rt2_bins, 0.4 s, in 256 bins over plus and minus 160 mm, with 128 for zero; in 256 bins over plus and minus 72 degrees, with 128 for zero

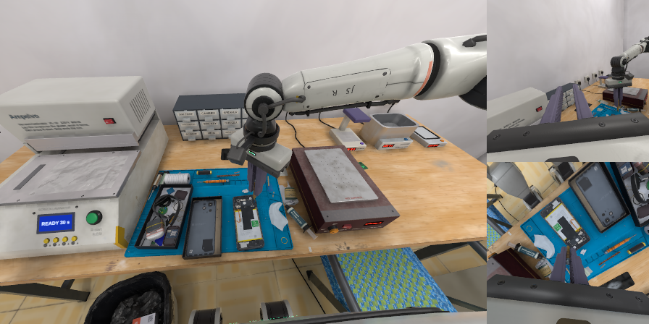R 409 -63 103, 0 0 -100, 71 70 0, 9. L 377 344 355, 73 -68 1, -68 -73 0, 24. Base. Head -5 46. Camera 151 -7 479, 69 -6 -72, -9 -100 0

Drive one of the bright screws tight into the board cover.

0 129 129 130 127 128 209 255 128 128 128 128 128 128 207 128 128 128 128 128
